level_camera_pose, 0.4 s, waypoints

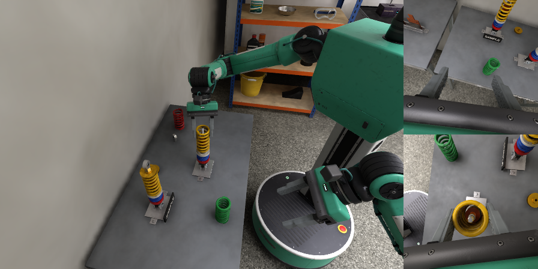R -5 600 616, 2 90 -44, -100 -1 -5, 51. L 194 508 266, -71 70 7, 10 0 100, 76. Base. Camera 1584, -1 70 71, 100 2 0
R499650404502590456400499495051 L549627317429570507510500600076 B500500500

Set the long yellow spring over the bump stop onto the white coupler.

R499655404502590456400499495041
